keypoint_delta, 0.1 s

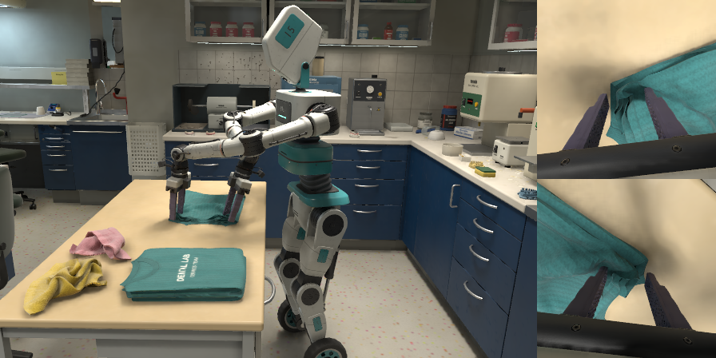R -148 609 1675, -30 95 -8, 40 5 -92, 60. L -363 612 1696, -12 99 9, 25 -5 97, 58. Base. Camera 1442, 0 26 97, 100 -2 0

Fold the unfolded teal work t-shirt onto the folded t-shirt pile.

R502506499496499500496500500 L500505500501500500500500500 B500500500
